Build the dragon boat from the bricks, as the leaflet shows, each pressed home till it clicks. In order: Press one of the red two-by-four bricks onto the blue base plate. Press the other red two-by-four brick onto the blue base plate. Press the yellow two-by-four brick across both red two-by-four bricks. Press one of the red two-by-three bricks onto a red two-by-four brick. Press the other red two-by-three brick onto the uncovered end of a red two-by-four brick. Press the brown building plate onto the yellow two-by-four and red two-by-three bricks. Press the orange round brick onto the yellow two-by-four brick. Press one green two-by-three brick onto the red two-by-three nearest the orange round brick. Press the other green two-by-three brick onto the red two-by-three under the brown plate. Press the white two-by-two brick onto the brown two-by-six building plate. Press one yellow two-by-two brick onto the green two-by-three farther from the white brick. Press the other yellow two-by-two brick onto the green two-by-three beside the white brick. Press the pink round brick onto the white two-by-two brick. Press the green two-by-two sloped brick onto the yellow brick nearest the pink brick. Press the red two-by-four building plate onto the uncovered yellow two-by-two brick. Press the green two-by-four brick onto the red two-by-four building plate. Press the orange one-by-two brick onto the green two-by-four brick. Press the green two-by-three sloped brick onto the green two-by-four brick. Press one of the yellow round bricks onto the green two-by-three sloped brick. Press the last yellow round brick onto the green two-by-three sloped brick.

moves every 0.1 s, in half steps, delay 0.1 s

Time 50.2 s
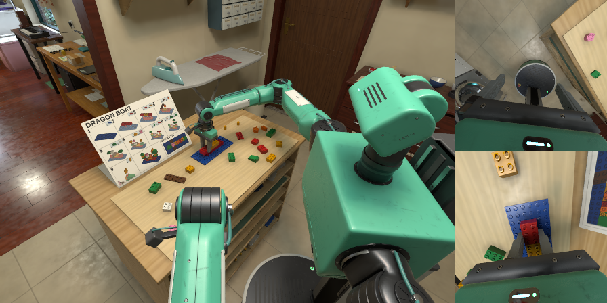C541 R479687472500600500422499563030e566624504 L492637308500600500498500600110e500604219

hold
R502508498
R502502500500500500515
R502500500500500500513
hold
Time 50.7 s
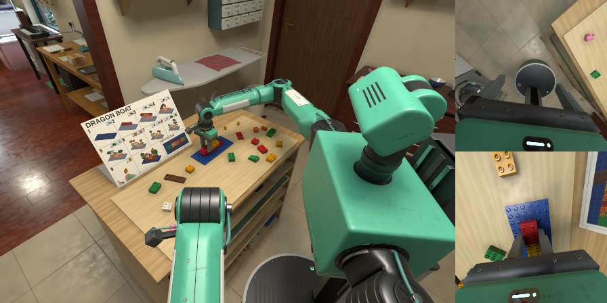C541 R479687472500600500422499563031e566623505 L492638308500600500498500600110e500604219

hold
R502492498
R502476498
R504458499500498500506
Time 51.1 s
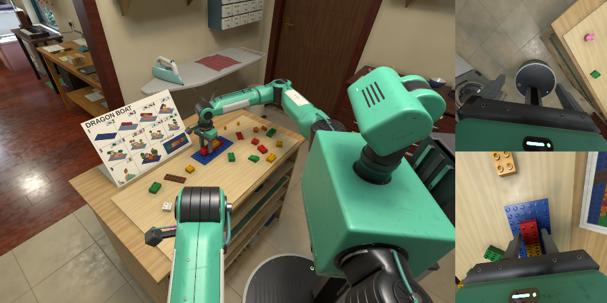C541 R479687473500600500422500563043e566623505 L492637308500600500498500600110e500604219

R520444500500488500500
R542442504500478500500
R568466507500466500500
R590494510500456500500
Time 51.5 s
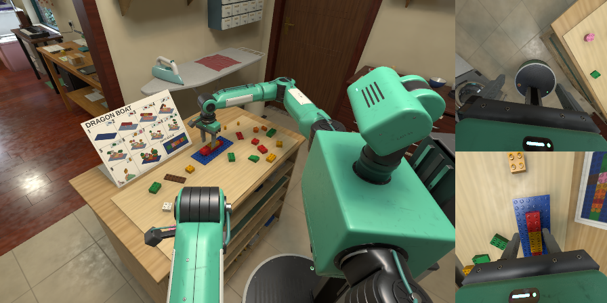C541 R482678473500600500419499558049e571621506 L492637308500600500498500600110e500604219

R598506511500454500500
R598508509500454500500
R598508509498454500500
R600508510498454498500
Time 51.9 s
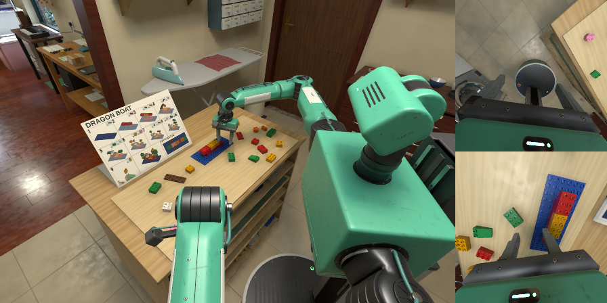C541 R504677476499600500403499524049e592619507 L492637308500600500498500600110e500604219

R598508509500454498500e599488485
R598508511500452500500e602492477
R598508511500452500500e606488470
R598508509500454500500e599484463
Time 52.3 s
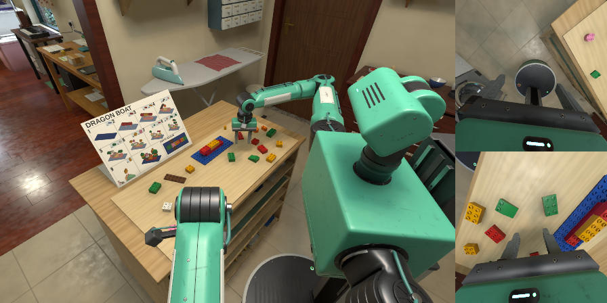C541 R526679478500600500401500488049e615616503 L492637308500600500498500600110e500604219

R598510509500454500500e601484455
R590514510500456500500e589486452
R562526506500468500500
R530532502500482500500
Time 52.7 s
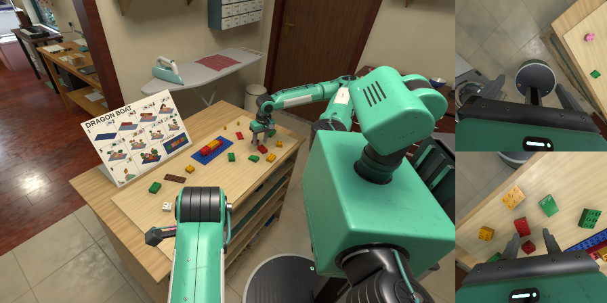C541 R545682480499600500409499458049e638613493 L492637308500600500498500600110e500604219

R510522500500492498500
R502508498
R502500498500500500500
hold
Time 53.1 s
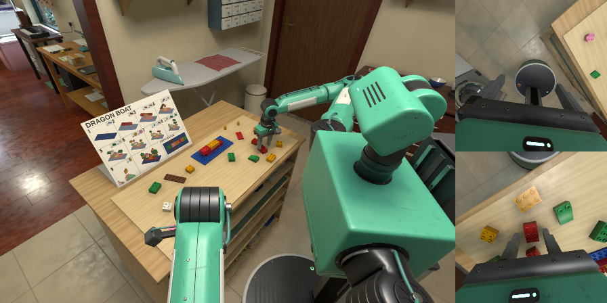C541 R551687481500600500415500447049e641611491 L492637308500600500498500600110e500604219

R502498498
hold
hold
hold
R501498496
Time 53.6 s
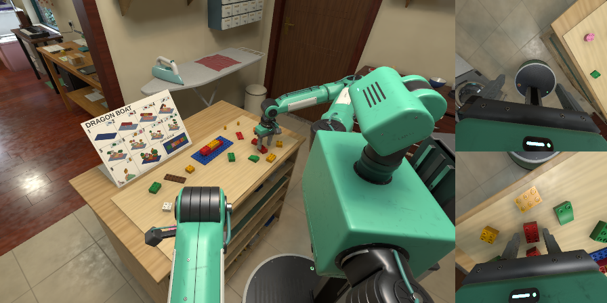C541 R551688481500600500415500447049e641611491 L492637308500600500498500600110e500604219

hold
hold
hold
R503506496
R503516495
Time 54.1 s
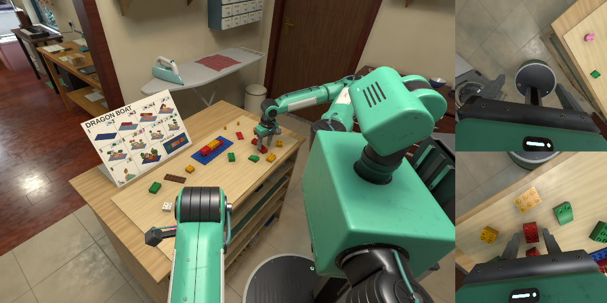C541 R551688481500600500415500447049e641611491 L492637308500600500498500600110e500604219

R501522496
R500524498
R502516498
R502508498
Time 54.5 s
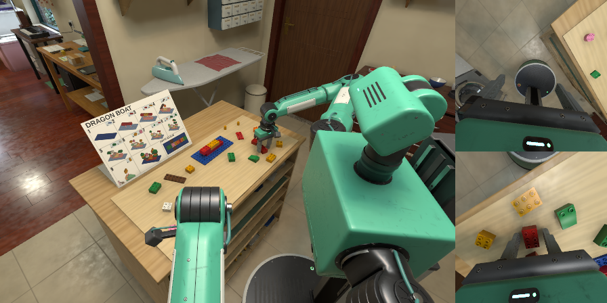C541 R551692480500600500415500447049e639611492 L492637308500600500498500600110e500604219

hold
hold
R500498498500500500471
hold
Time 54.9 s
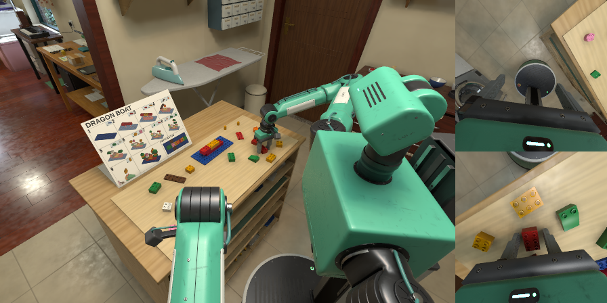C541 R551694480500600500415500447049e639611492 L492637308500600500498500600110e500604219

hold
hold
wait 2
R498476500500510500500e504506499
R487456502500520500500e498512502
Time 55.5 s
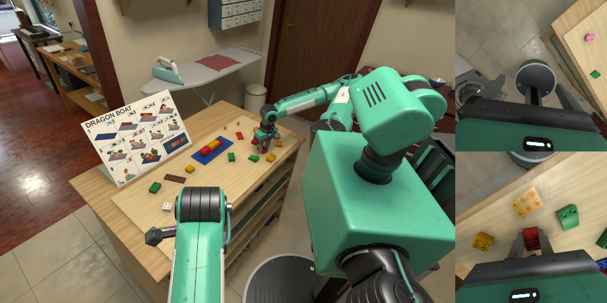C541 R551694480500600500415500447030e639611492 L492637308500600500498500600110e500604219

R454452507502538500500e465518522
R420458515500554500500
R402470519500560500500
R398480521500560500500
